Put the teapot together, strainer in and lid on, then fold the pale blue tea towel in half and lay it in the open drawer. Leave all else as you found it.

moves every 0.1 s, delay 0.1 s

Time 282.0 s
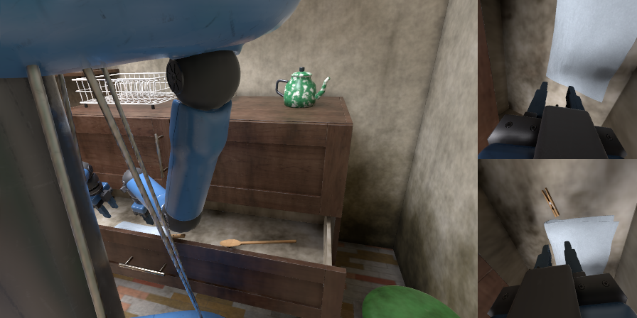C522 R408645469501594535473534410031e461589391 L360644484513594532473534410046e370587389

R494458481 L495458481
R496459486499500499516 L496459486499500500506
R497467491 L497468491
R498477495 L498478495
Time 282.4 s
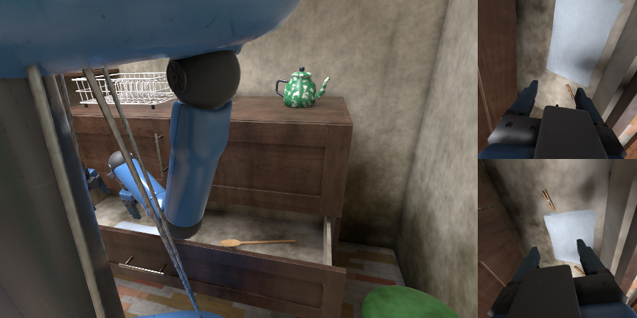C522 R406626460501594535473534410076e461590387 L358625475513594532473534410075e370590383

R499489498 L499489499
L500498501
hold
hold
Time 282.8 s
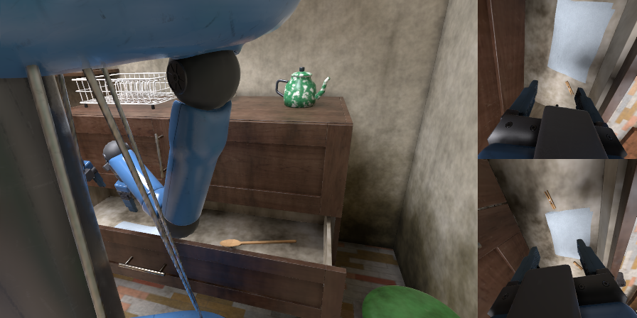C522 R405619459501594535473534410076e460589388 L357618473513594531473534410075e369590383

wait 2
R500501501 L500501501
hold
R500501501
hold
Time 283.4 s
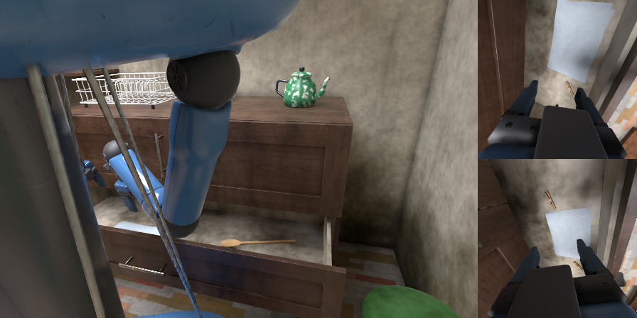C522 R405619459501594535473534410076e460589388 L357618473513594531473534410075e369590383

hold
hold
hold
hold
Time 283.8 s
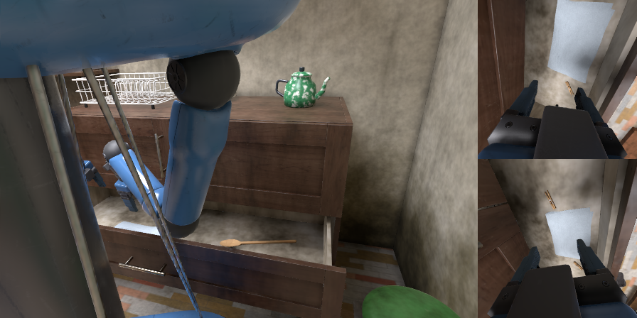C522 R405619459501594535473534410076e460589388 L357618473513594531473534410075e369590383

hold
hold
hold
hold
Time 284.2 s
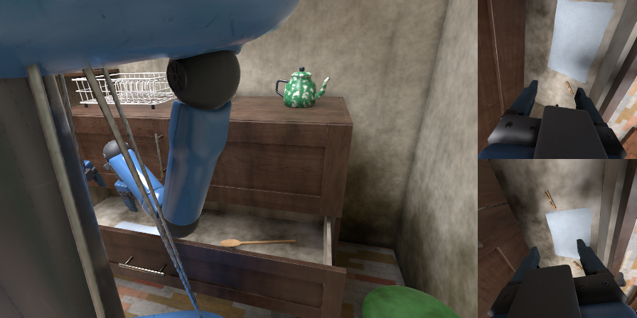C522 R405619459501594535473534410076e460589388 L357618473513594531473534410075e369590383

done
